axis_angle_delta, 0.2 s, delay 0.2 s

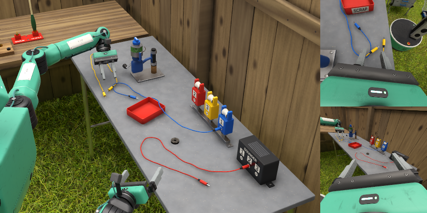R 537 -37 210, 31 95 -7, 89 -26 37, 110. L 315 781 55, 24 -69 -68, -95 -32 -2, 42. Base. Camera 633 -1029 1153, -3 82 -57, 100 4 0

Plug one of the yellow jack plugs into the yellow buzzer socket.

right position: 0.0 0.0 0.0; rotation: 0.72 -0.70 0.00 0.1
left position: 0.2 -1.8 -1.3; rotation: -0.03 0.04 -1.00 1.9; gripper: 4.3
base: 0.0 0.0 0.0
